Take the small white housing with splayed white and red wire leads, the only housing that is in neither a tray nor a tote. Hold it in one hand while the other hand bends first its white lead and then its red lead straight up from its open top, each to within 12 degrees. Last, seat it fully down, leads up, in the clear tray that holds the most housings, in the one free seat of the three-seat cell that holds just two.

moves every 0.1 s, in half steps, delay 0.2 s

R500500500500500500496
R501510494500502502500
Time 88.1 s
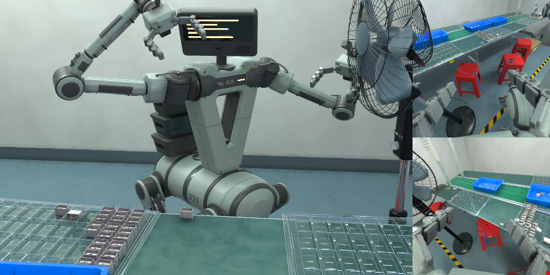C519 R483544555549545425413536465116e393577597 L595587605437547438425484564116e636625696

R502528484500504502487
R506552471501506504500
R508574456501510508482
R507588449501514510500
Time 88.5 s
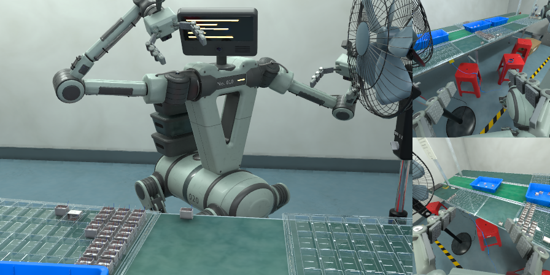C519 R483548552547546424412535467105e393578595 L595587605437547438425484564116e636625696

R505594447503514510483
R505596447504514512500
R505594447502514512482
R507594447502516512500
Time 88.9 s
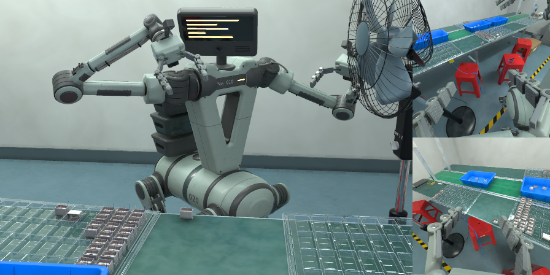C519 R485570539534551421407528478081e390580601 L595587605437547438425484564116e636625696

R505594449502516512484
R505596449504518514500
R503596449504518514500
R501598447502520514500
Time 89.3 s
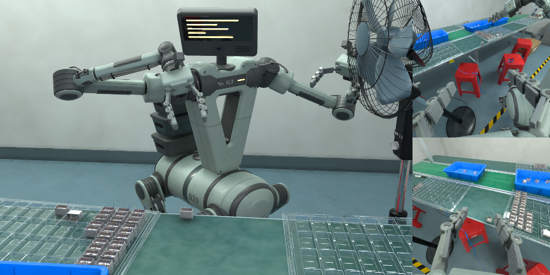C519 R486591528519555419402519490060e394578594 L595587605437547438425484564116e636625696

R499596450502522516500
R499594452505522518500
R498590456505522518500
R495574466502520514500
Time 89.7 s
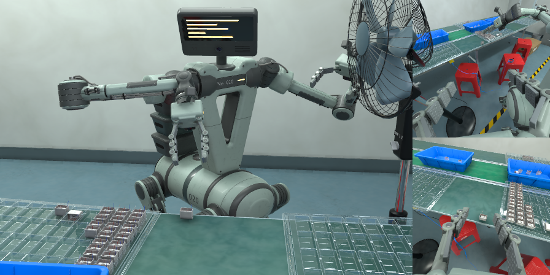C519 R486610518503557418400509503060e400583583 L595587605437547438425484564116e636625696

R495550479501512508500
R496526488501506504500
hold
hold
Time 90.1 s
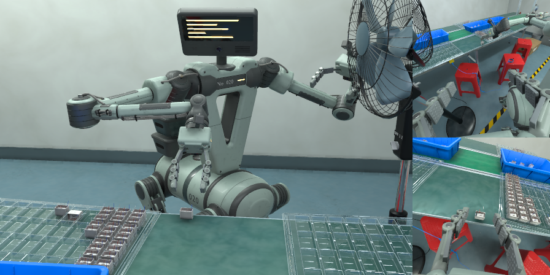C519 R486624511488558420401501515060e408593572 L595587605437547438425484564116e636625696

R500500500
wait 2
R500500498500500500495
R499504494
R499510490500500500484
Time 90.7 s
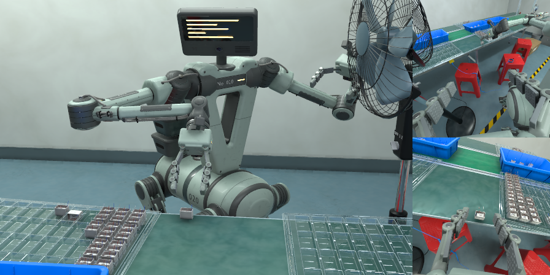C519 R486624511488558420401500515060e409594572 L595587605437547438425484564116e636625696

R496518486
R495524482500500500482
R495524482
R498522486
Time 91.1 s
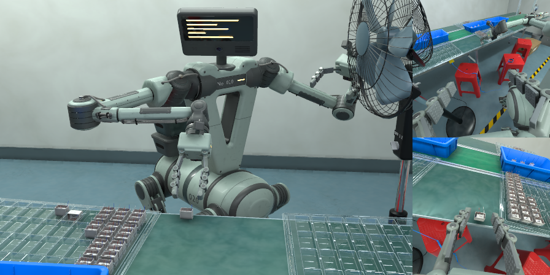C519 R485627508488558420401500515045e409594572 L595587605437547438425484564116e636625696

R499518494
R499512496
R500506498
hold
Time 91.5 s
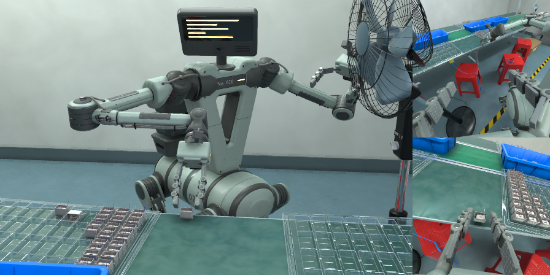C519 R485632506487558420401500516041e409595572 L595587605437547438425484564116e636625696

hold
R500500502500500500484
hold
R500500500
hold
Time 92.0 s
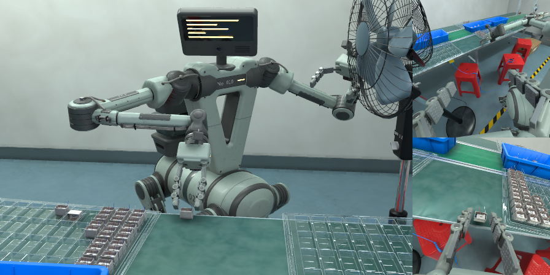C519 R485632506488558420401500515041e409595572 L595587605437547438425484564116e636625696

hold
hold
hold
R500500500500500500493
R500500500500500500504
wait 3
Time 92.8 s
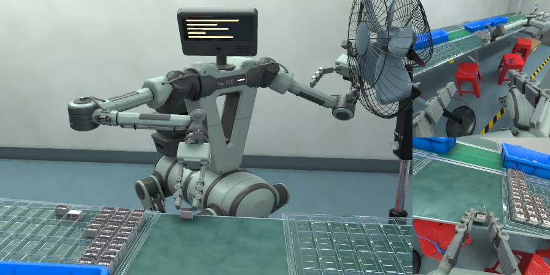C519 R485632506487558420401500516029e409595572 L595587605437547438425484564116e636625696

hold
hold
hold
R502490500500496502500 L488508500498500498495
R504480497500490502500 L476518499497502496480
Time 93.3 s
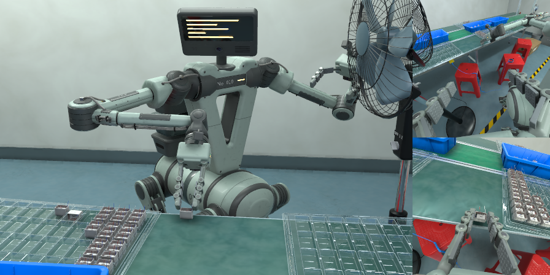C519 R485632506487558420401500516029e409595572 L595587605437547438425484564116e636625696

R506478497499480504500 L459532498495504493500
R509482495497470508500 L445542494493504491465
R511484492497466508500 L437544487492504489500
R513486492499464508500 L441544480492504489463
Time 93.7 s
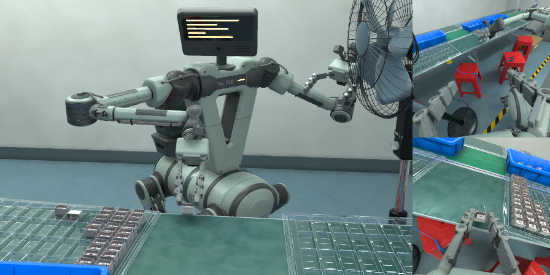C519 R486628505495557418400497504029e407592574 L588592605438547438426489566107e635628697

R515488492501464510500 L443542472490504489500
R515490492502464512500 L444540463490506487474
R517492492502464512500 L447538457492506487500
R517492490504466512500 L451536452492504487472
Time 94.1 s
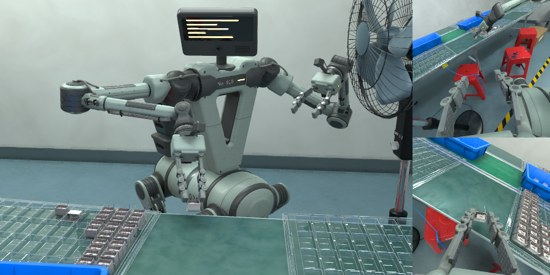C519 R489625503512558419403489477029e402584580 L575602599440548437427500569062e632633694

R519494489504466512500 L458532445490504487500
R519496489502466512500 L461528439490506487476e478518445
R519498489499466510500 L465526436490504489500e473516441
R521498489499464510500 L466524434490504489475
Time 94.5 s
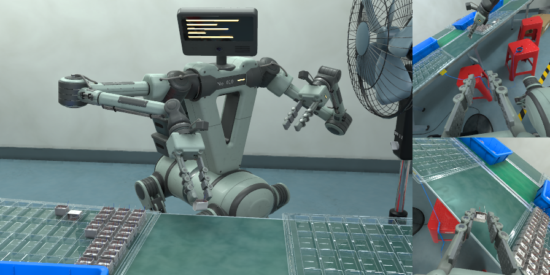C519 R493624501528561426414482453029e400580584 L564610588442550436431512571029e629637684

R521498489498464512500 L470522432490504487500
R521500489495466511500 L474520429492504487500
R521500489493466509500 L475516427492504489500
R518500487491464509500 L477516424490504489500
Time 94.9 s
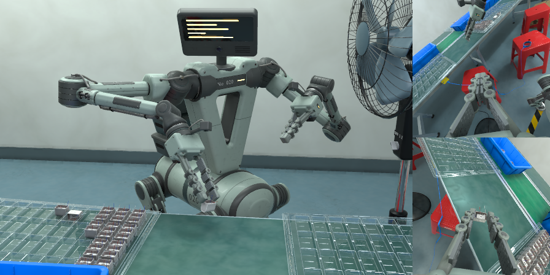C519 R498624498543564436434473430029e400581583 L556616571444551434436524573000e622639668

R518502487491464507500 L481514426490504489500
R519502489489466506500 L483512424490502489500
R519502489486466504500 L483512424490502487500
R519502491486466502500 L483512424492504487500
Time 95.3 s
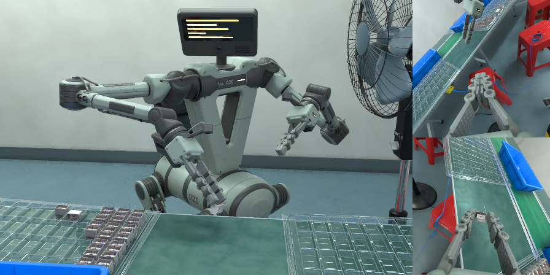C519 R502624496555562445457465417029e401582581 L550619555446551433441534573000e616637657

R517502492484466500500 L485510423492504489500
R517502492482468499500 L485508421490504489500
R517502492481468497500 L485508421490504487500
R517504492483468494500 L487508421490502487500
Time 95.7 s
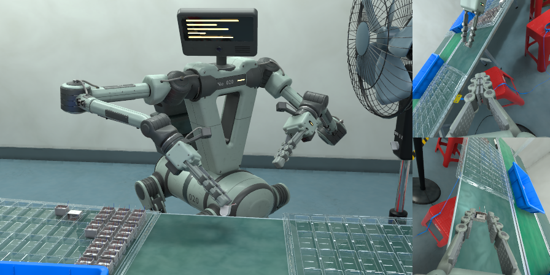C519 R506624494568556453478455414029e402584580 L546621538448551432448544573000e610633645

R515504492483468492500 L487506423490502487500
R513504494481468493500 L485506423490504487500e457478454
R511504494481468495500 L483506422490504487500
R514504496483468494500 L481508424488504486500
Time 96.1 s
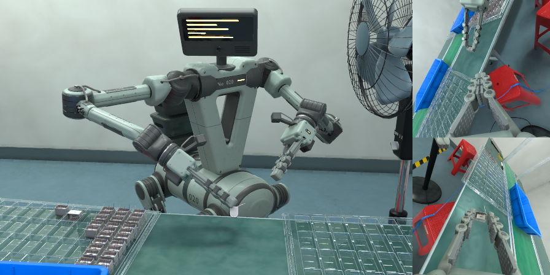C519 R509625492580548463494445416029e403587578 L543623523451552430454553571000e605629637

R512504496483466494500 L479508424488504484500
R508502497483466496500 L475510427488506484500
R506504499486468500500 L471510436488506484500
R506504499488472504500 L468510446488504486500
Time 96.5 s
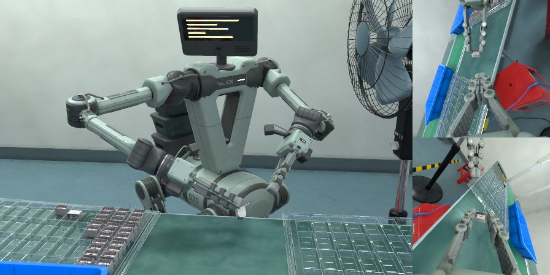C519 R512626491589541479512435425029e407593573 L538625506453551428464563568000e594623627

R502504500492478503500 L473510464
R500502500494486503500 L481508480
L493504491
R500502500
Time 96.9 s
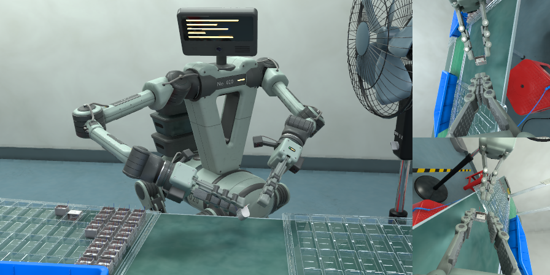C519 R512627491591541494527430434029e413599568 L531627496455550426472570565000e584617621

hold
hold
L495498497500500498500
L487498494
